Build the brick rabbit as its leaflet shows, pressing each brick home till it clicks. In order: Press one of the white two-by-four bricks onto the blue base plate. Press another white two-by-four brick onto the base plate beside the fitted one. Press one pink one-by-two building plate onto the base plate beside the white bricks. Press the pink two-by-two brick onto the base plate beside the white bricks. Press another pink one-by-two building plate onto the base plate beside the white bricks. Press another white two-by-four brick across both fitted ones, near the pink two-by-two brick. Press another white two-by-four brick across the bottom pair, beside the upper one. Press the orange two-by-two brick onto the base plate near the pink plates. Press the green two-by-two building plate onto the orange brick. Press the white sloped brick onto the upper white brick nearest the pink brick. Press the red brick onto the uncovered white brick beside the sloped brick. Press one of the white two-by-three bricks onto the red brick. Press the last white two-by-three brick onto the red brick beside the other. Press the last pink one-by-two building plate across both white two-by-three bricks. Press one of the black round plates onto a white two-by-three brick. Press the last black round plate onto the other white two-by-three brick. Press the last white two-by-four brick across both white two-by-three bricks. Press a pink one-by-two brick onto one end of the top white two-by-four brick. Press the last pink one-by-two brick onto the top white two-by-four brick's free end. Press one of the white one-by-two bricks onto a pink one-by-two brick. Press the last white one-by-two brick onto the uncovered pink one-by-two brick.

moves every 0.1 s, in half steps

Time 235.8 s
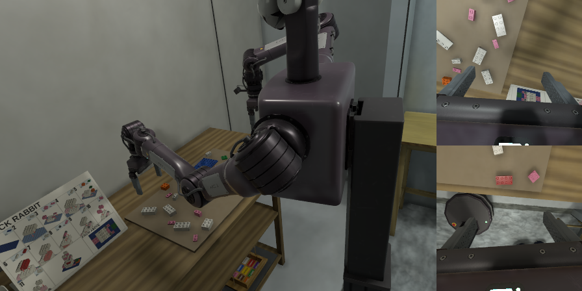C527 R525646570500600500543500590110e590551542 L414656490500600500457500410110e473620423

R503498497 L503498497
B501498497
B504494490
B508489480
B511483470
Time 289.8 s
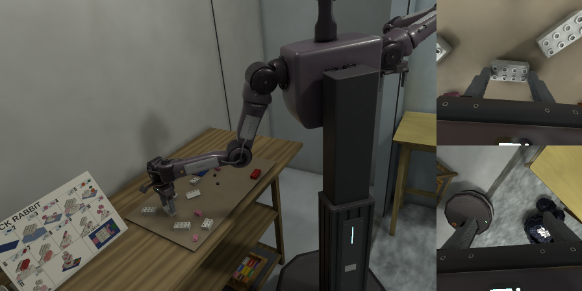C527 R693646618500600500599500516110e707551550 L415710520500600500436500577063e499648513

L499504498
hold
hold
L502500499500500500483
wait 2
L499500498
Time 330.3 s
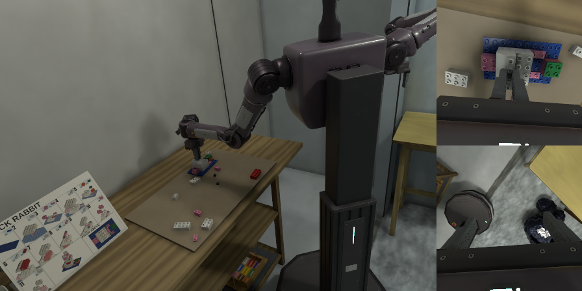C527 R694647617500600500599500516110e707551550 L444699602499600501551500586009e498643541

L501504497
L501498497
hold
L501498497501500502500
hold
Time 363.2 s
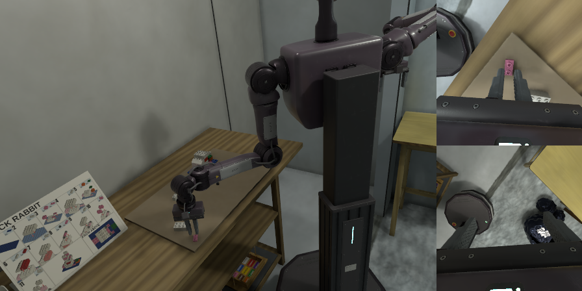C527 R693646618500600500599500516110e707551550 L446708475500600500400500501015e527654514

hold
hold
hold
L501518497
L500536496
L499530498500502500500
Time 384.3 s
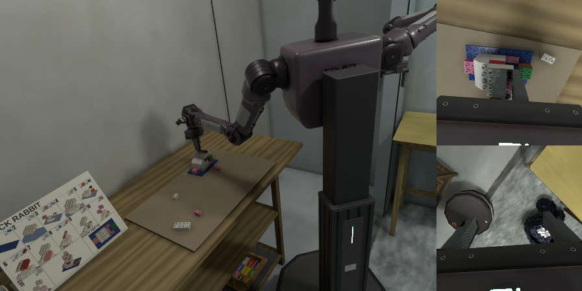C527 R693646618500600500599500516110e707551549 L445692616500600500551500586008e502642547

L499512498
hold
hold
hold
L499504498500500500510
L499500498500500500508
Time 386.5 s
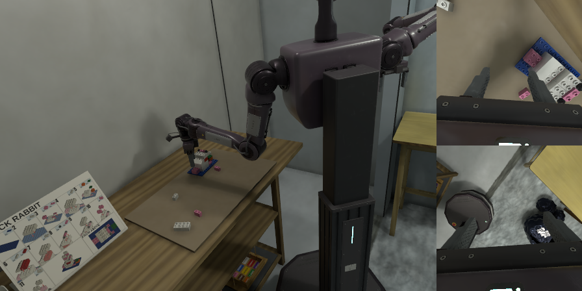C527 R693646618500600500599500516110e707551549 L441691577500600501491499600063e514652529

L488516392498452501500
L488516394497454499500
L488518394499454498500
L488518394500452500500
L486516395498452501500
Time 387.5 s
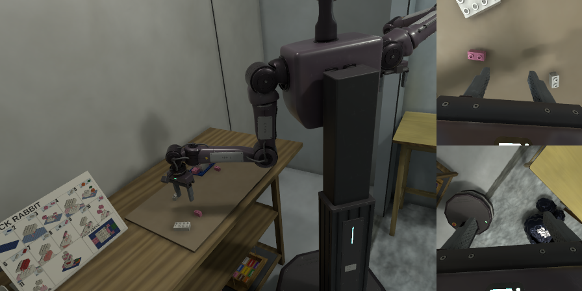C527 R693646618500600500599500516110e707551550 L435700519500600500416500554063e524654516

L486522395500452500500
L488524398500456500500
L489522415500462500500
L492520432497470499500
L494514450498478501500
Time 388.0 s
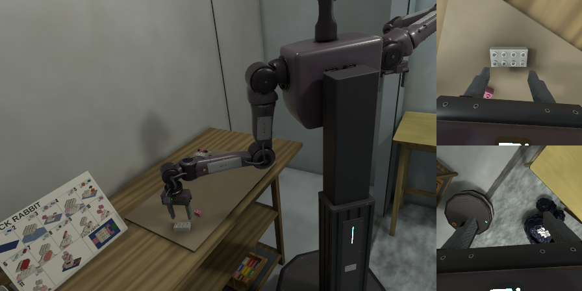C527 R693646618500600500599500516110e707551550 L432706496500600500402500520063e520654514

L496510467500486500500
L499506478500492500500
L498504486500494500500
hold
hold
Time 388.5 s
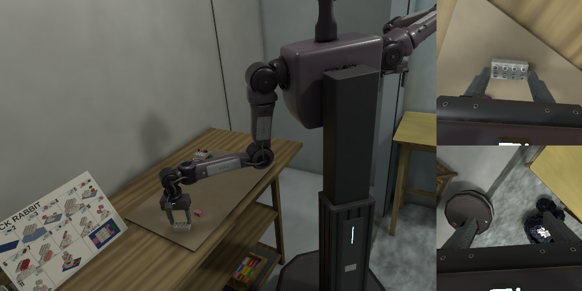C527 R693646618500600500599500516110e707551550 L432708492500600500401500513063e519654514

hold
hold
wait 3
L500508500
L500514500
L500514500
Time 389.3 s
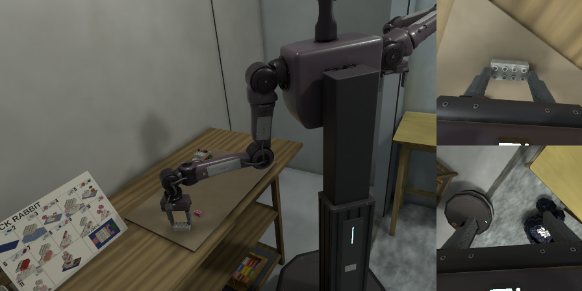C527 R693646618500600500599500516110e707551550 L432709492500600500401500514063e519654514

L500510500
hold
hold
L499500498500500500483
hold
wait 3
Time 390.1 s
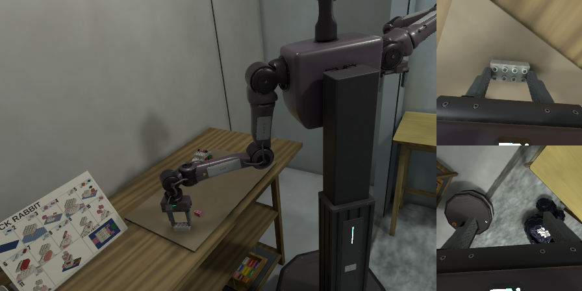C527 R693646618500600500599500516110e707551550 L432710492500600500401500513057e519654514

hold
hold
hold
L499478498
L502460504
L505460531500502500500
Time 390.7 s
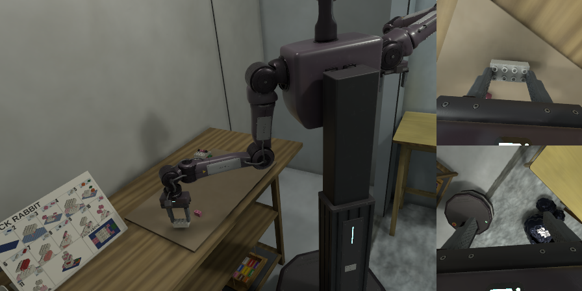C527 R693646618500600500599500516110e707551550 L432705493500600500401500514057e519654513

L509470561500506500500
L512474582500510500500
L514474592500510500500e516500491
L514476597502510499500
L512480597502510499500
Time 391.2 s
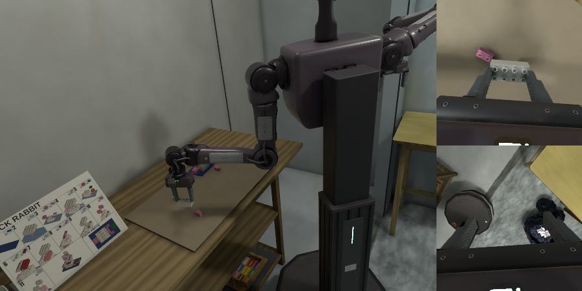C527 R693646618500600500599500516110e707551550 L435698515499600500402500522057e524654512

L511480595502510499500
L512480597500510500500
L513482599500510500500
L512484597502510499500
L512482597502510499500
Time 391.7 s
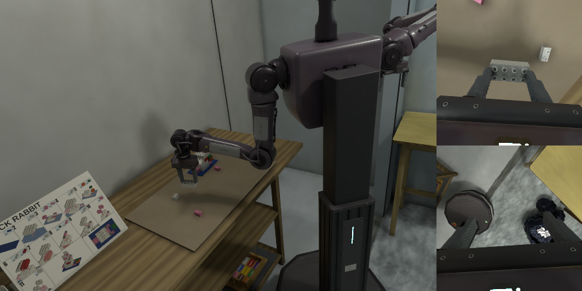C527 R693646618500600500599500516110e707551550 L439693545500600500405500532057e522654512

L512482597502510499500
L514482597502510499500
L514482597502510499500
L512482597500510500500
L512484597500510500500
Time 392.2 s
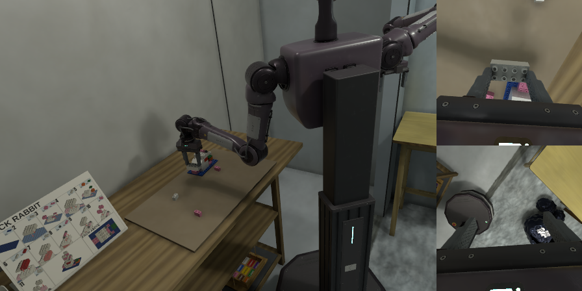C527 R693646618500600500599500516110e707551549 L443688573500600499409500541057e514653519

L512486597502510499500
L512486597502510499500
L513486599502510499500
L513490595503510501500
L510494578503508501500
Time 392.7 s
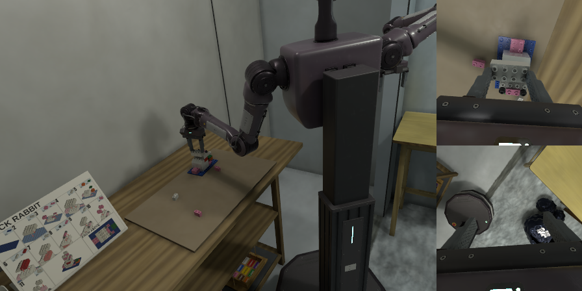C527 R693646618500600500599500516110e707551549 L446685600500600500413500549057e506649533

L508496558500506500500
L505498537500504500500
L502500519502504499500
L501500506
hold
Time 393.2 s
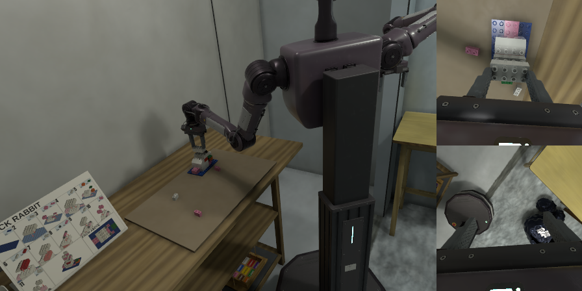C527 R693646618500600500599500516110e707551549 L447685608500600500414500552057e504646540

hold
L498508496
L500518496
L502518499
L501510502
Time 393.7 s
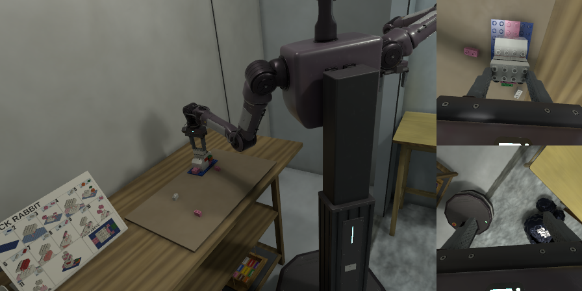C527 R693646618500600500599500516110e707551549 L447688608500600500414500552057e505647539

L501506502
L501504497
L501502497
L499502498
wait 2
L499514498
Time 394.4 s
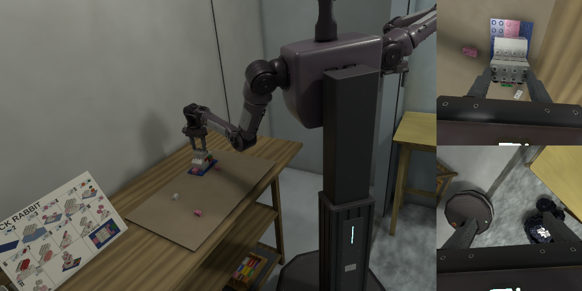C527 R693646618500600500599500516110e707551549 L448689608500600500414500552057e505647540

L499528498
L499536498
L499542498
L499540498
hold
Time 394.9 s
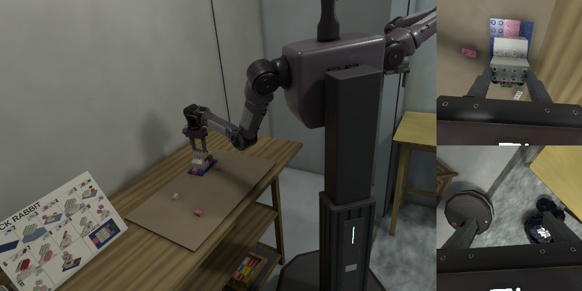C527 R694646617500600500599500516110e707551550 L448690608500600500414500552057e505646541

hold
L499520498500500500511
L501504497
L502500499
hold
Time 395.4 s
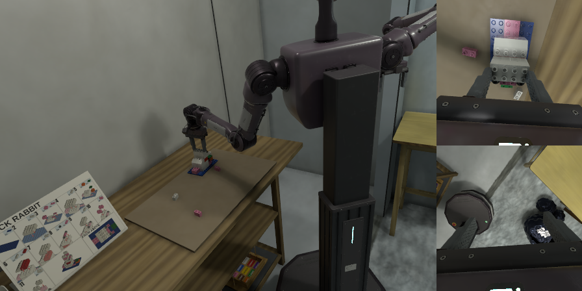C527 R692646618500600500599500516110e707551550 L447689608500600500414500552057e505647540

L501500497
hold
hold
hold
hold
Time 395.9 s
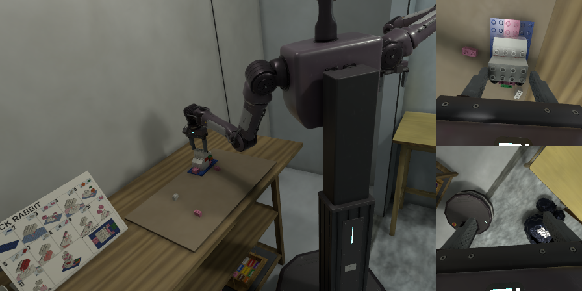C527 R693646618500600500599500516110e707551549 L448689608500600500414500552067e505647540

L499480498
L501462497500502500500
L508470492500522500500
L518490486500546500460
L524500481500560500460e517510484
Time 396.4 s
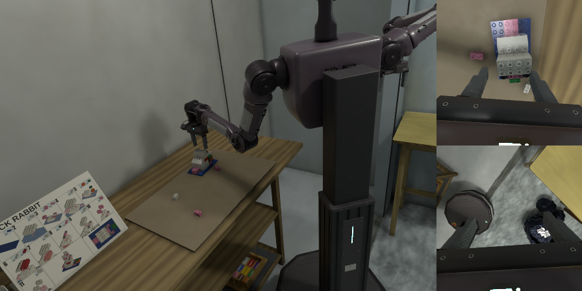C527 R693646618500600500599500516110e707551549 L451684606500600500429500570068e507648538

L526502480500566500460e519512483
L528502479500570500500
L526502480500570500500
L526502480499568498473
L526506480499568498500
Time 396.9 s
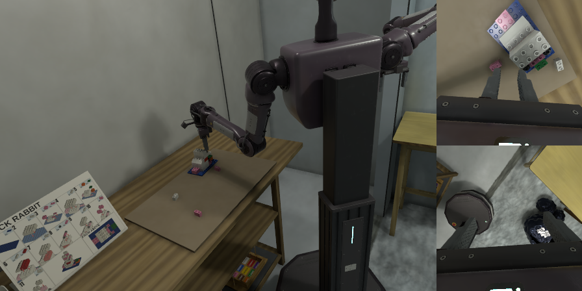C527 R693646618500600500599500516110e707551549 L458685601500600500487500599028e514651534

L526522480500570500500
L528544479500570500500
L528568479500568500500
L524582481500566500500
L521574482500556500500
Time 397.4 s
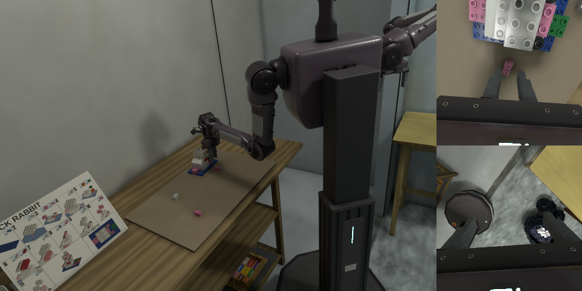C527 R693646618500600500599500516110e707551549 L466701596500600500549501587026e522653528

L516556486502542499500
L509536492502526499500
L504518494500514500500
L500508496
hold
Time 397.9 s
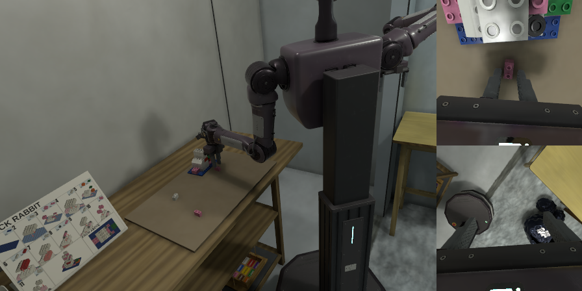C527 R693646618500600500599500516110e707551549 L468708595500600500564500577026e523654524

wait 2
L499498498
L499502498
L499518498
L497534497500500500481
L497528497
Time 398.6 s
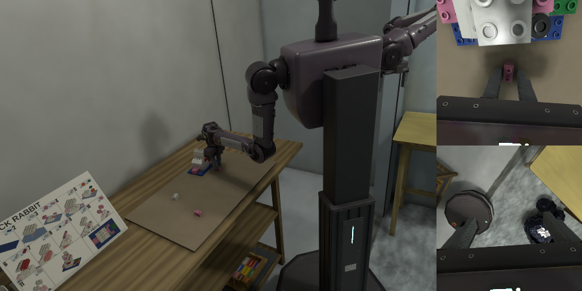C527 R693646618500600500599500516110e707551549 L468712595500600500564500577026e521654524

L499512498
hold
L499500498
hold
hold
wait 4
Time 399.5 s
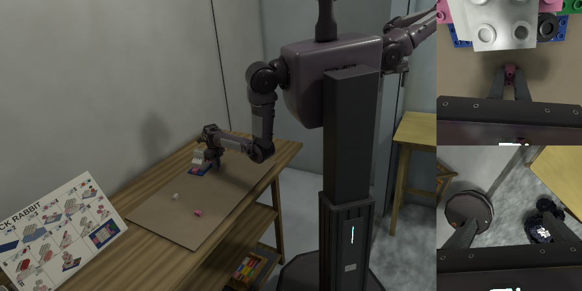C527 R693646618500600500599500516110e707551549 L468713595500600500564500577014e521654523

hold
L497502497
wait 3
L497480499
L497456499500496500500
L491438504500482500500
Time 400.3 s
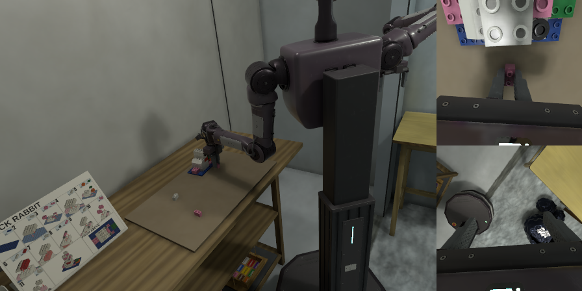C527 R693646618500600500599500516110e707551549 L467707595500600500562500579014e522654524

L482428508499466498500
L475416513499456498500
L474412516500450500500e478492529
L471422515500446500500
L470442515500444500500
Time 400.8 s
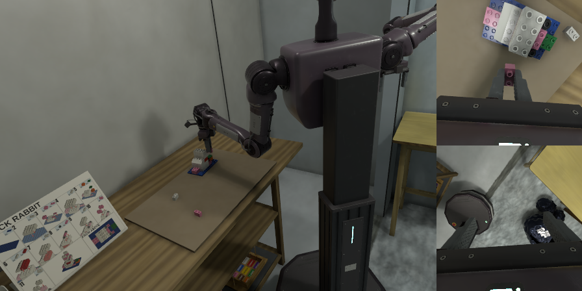C527 R693646618500600500599500516110e707551549 L460686599500600500520500598014e519652532

L468468516500440500500
L466490517500438500500
L465500520500438500500
L467500519500438500500
L467500519501438502500
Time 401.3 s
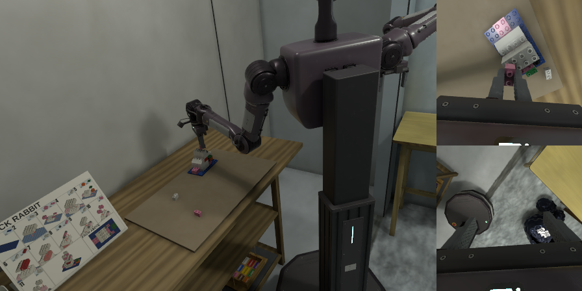C527 R693646618500600500599500516110e707551549 L452683604500600500467500594014e510649537

L466500517501438502500
L466500517500436500500
L468502516502438499500
L473504514500450500500
L481504511500462500500
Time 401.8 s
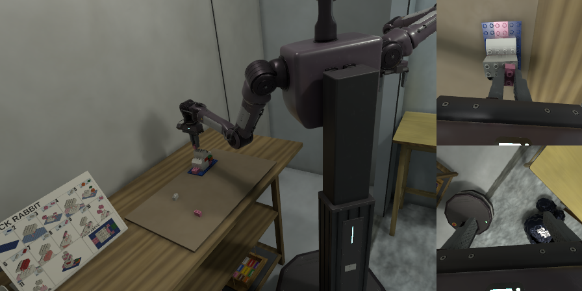C527 R693646618500600500599500516110e707551549 L443684610500600499420501559014e502645542

L489502505501476502500
L495502502501486502500
L497500499
hold
hold
hold
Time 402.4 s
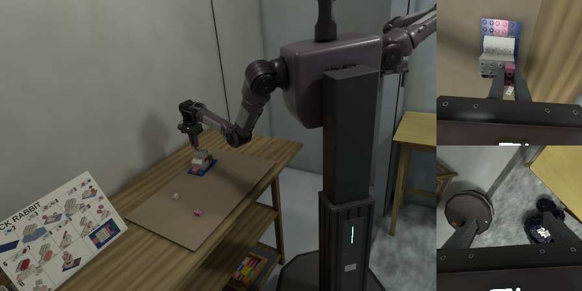C527 R693646618500600500599500516110e707551549 L442684611500600500414500551014e501644543

L499508498
L499514498
L499512498
L499506498
L499502498
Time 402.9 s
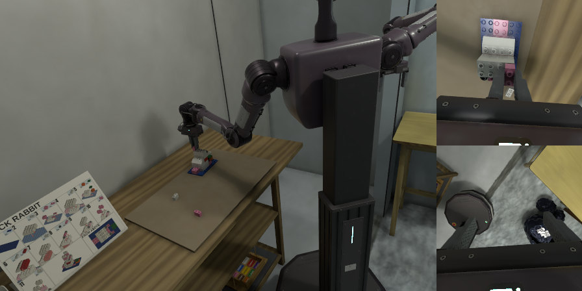C527 R693646618500600500599500516110e707551549 L442687611500600500414500552014e501644544

hold
hold
L499506498
L499512498
L499514498
L499512498
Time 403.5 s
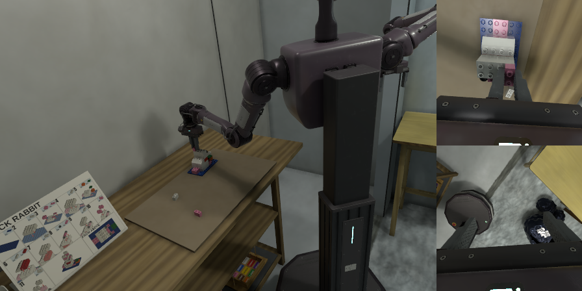C527 R693646618500600500599500516110e707551549 L442688611499600500414500552014e501644544

L499512498
hold
hold
L499506498501500497511
L499500498
hold
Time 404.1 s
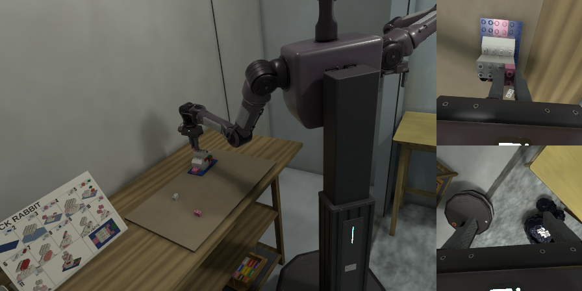C527 R693646618500600500599500516110e707551549 L442688611500600500414500552014e501644544

hold
hold
hold
hold
hold
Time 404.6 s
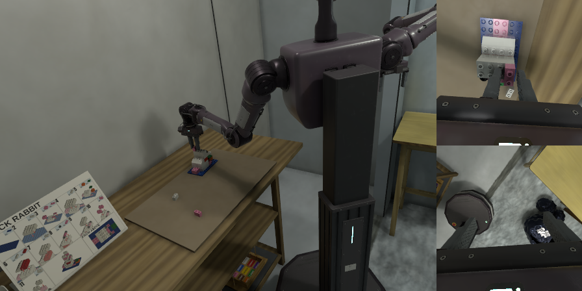C527 R693646618500600500599500516110e707551549 L442688611500600500414500552025e502644544

hold
L499474498
L499452492
L501460462
L503482431500502500516
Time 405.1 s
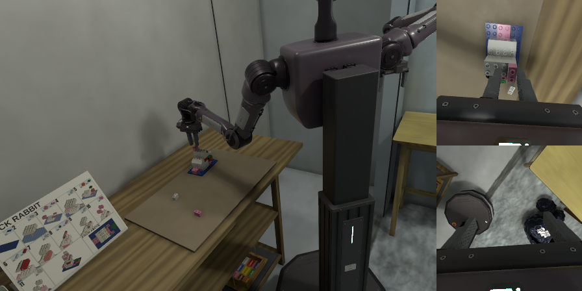C527 R693646618500600500599500516110e707551549 L442681606500600500414500552025e501645542

L504502411500504500500
L503516403500504500500e525526437
L504524400
L503526403500504500500
L503528403
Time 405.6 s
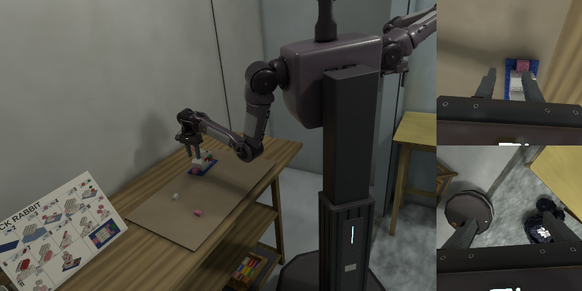C527 R693646618500600500599500516110e707551549 L444686580500600501416499555041e510652525

L503528403497504499500
L504528400497504499500
L504526400500504500500
L502526401
L502528401498502501500
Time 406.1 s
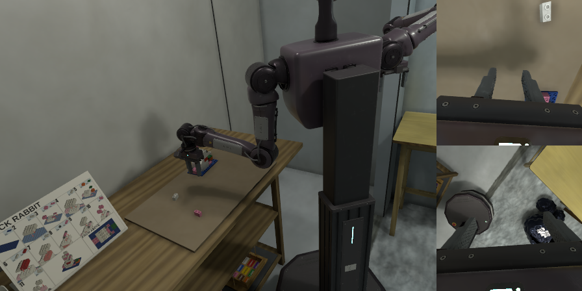C527 R693646618500600500599500516110e707551549 L445693553500600501418499557041e524654515

L503528403498504501500
L503528403500504500500
L503528403500504500500
L503528403
L503530403500502500500
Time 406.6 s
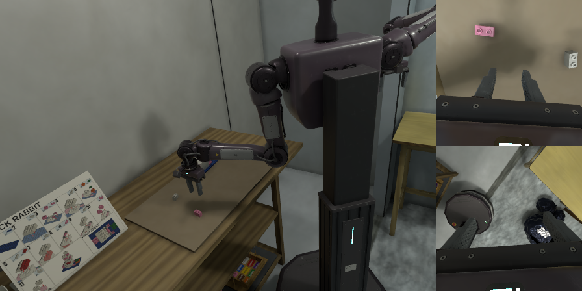C527 R693646618500600500599500516110e707551550 L446701526500600501420499560041e535654514

L502534405500504500500
L501530423
L501524443497502499500
L499516463
L499510478
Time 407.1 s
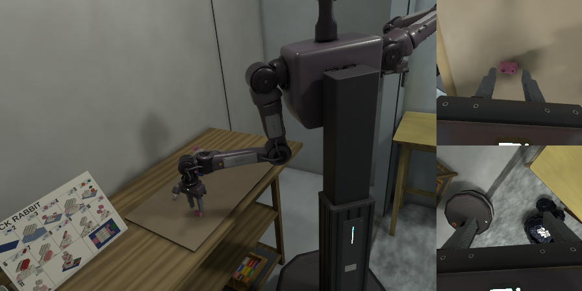C527 R693646618500600500599500516110e707551550 L447707510500600500422500562041e537654516

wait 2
L499500498
hold
L499502498
L499520498
L499534498500500500479
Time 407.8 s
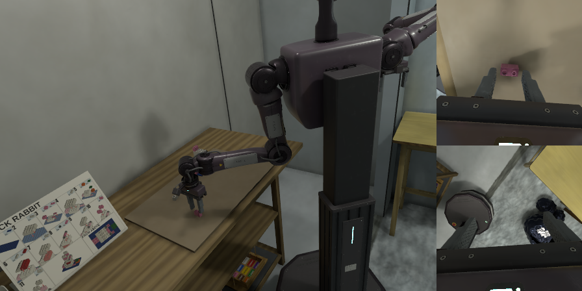C527 R693646618500600500599500516110e707551550 L447709509500600500421500562041e537654516

L497528499
L497514499
hold
hold
hold
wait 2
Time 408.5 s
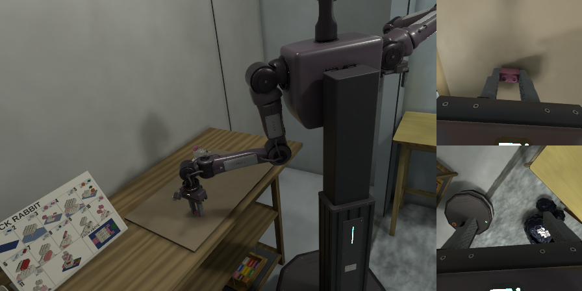C527 R693646618500600500599500516110e707551550 L447713510500600499421500562030e537654516

L499480498
L500460504502502499500
L501456532502514499500
L503464562500528500500e505498487
L504466583500538500500e501500482
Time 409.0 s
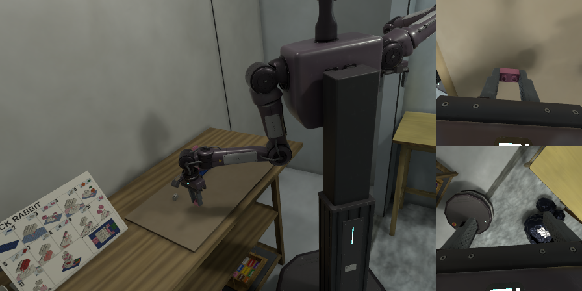C527 R693646618500600500599500516110e707551550 L448704519500600500431500573030e537653515

L504466594502542499500
L506470598502544499500
L504472599500544500500
L502472600500544500500
L505472601502544499500
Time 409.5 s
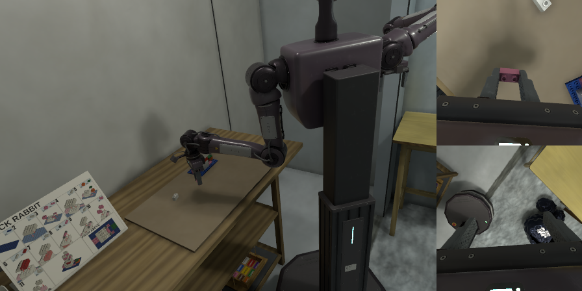C527 R693646618500600500599500516110e707551550 L449695547500600499467501594030e533654514

L505474601502544499500
L505474601502544499500
L505472601502544499500
L506472598502544499500
L506472598500544500500
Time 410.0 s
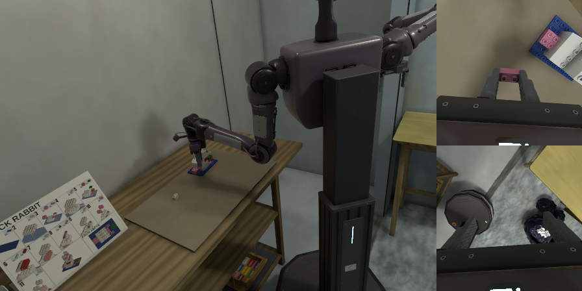C527 R693646618500600500599500516110e707551549 L451689572500600500505500600030e523654523

L505472601500544500500
L505476601502544499500
L505480596502542499500
L504490579502536499500
L502502560502528499500
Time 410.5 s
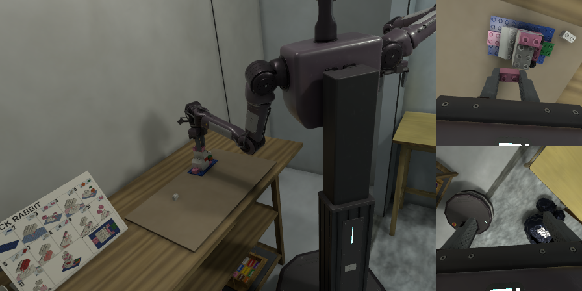C527 R693646618500600500599500516110e707551549 L452683600500600499546500589030e514650537

L501506537502518499500
L499502518501508502500
L501500506
L500500500502502499500
hold
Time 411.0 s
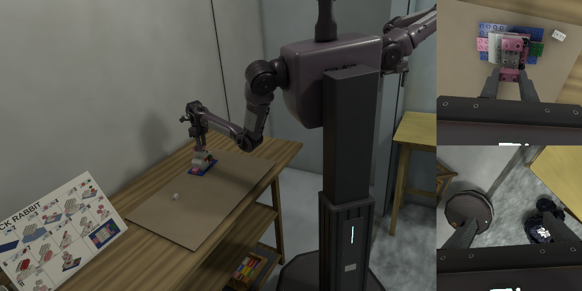C527 R693646618500600500599500516110e707551549 L452684605500600500552500586030e512648540

L499500498500500500500
hold
hold
L498506496
L498514496
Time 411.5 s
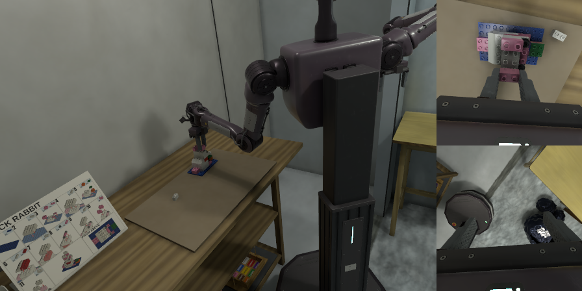C527 R693646618500600500599500516110e707551549 L452685605500600500551500586030e512649540

L498512496
L499506498
hold
L499502498
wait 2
L499508498
